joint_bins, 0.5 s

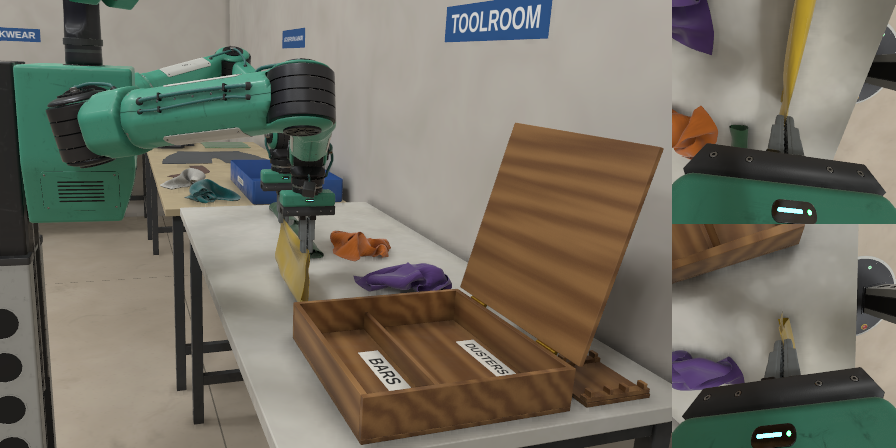R joints 104 37 -115 117 92 -70 -11, 495 -141 993, 1 0 -100, -100 2 -1, 2. L joints 109 32 -120 116 -84 65 -13, 497 117 995, 1 0 -100, -100 3 -1, 2. Torso joints 694. Base. Camera 175 -1433 1378, 28 93 -24, 96 -28 4

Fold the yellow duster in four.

121 130 122 150 106 135 153 0 125 128 119 150 106 118 155 2 128 128 128 128
